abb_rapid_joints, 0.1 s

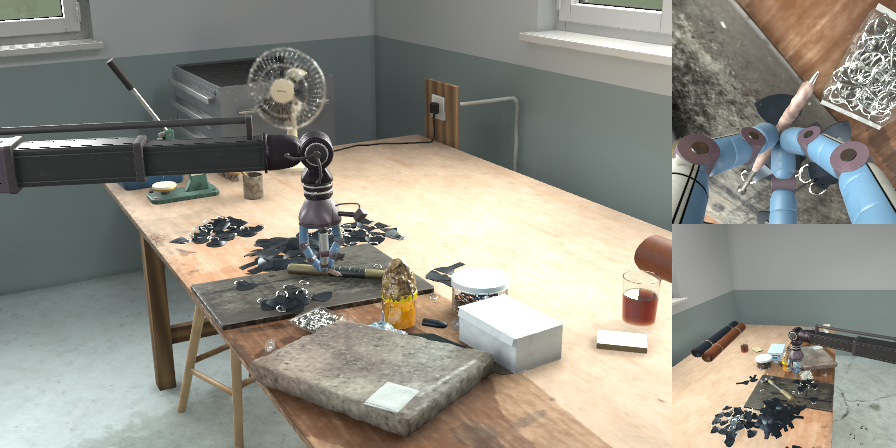R joints 20 225 218 0 -89 145, 882 -310 845, 2 -1 -100, -97 -25 -2, 2, tips 0 -13 147, 5 3 147, -7 3 147. Torso joints 611. Camera 206 -1915 1520, 38 87 -32, 91 -41 -3
MoveAbsJ [20.4,224.7,218.2,-0.2,-88.8,144.9], vmax, fine, tool0;
g_MoveTo 1.9;
Set_thumb [0.0,-13.4,146.5];
Set_index [4.7,2.9,146.9];
Set_middle [-7.1,3.4,146.6];
Set_torso [611.4];

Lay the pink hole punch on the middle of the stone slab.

MoveAbsJ [24.7,221.0,214.6,-0.5,-88.4,144.6], vmax, fine, tool0;
g_MoveTo 0.0;
Set_thumb [0.0,-8.7,144.5];
Set_index [-2.9,-1.1,141.5];
Set_middle [0.4,-0.2,142.5];
